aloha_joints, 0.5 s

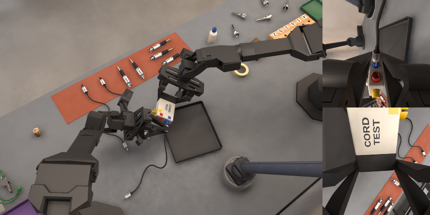R joints 63 35 66 5 55 103, 316 73 99, 13 40 -91, 63 67 38, 58. L joints 33 5 133 78 67 -42, 223 147 113, -39 -82 -42, 16 39 -91, 15. Camera -51 368 936, 37 -27 -89, -52 -85 5
[0.572, 0.090, 2.315, 1.354, 1.171, -0.736, 0.23, 1.107, 0.611, 1.144, 0.082, 0.961, 1.790, 0.87]

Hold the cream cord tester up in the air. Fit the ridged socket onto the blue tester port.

[0.470, 0.048, 2.314, 1.272, 1.258, -0.709, 0.60, 1.107, 0.611, 1.144, 0.082, 0.963, 1.790, 0.80]
